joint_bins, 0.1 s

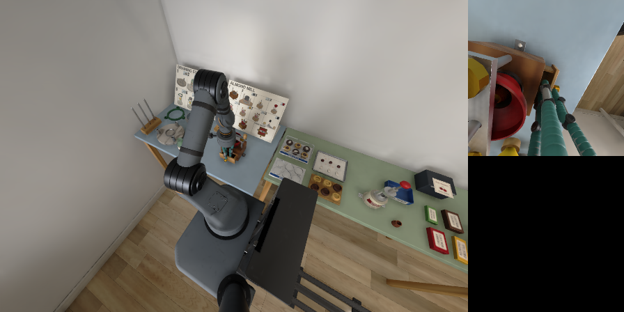R joints 8 73 49 115 -5 19 35, 271 -353 57, 0 0 -100, -87 50 0, 21. Torso joints 875. Camera -26 106 847, 27 -49 -83, -88 -48 0

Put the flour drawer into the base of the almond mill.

128 128 125 129 127 130 127 41 128
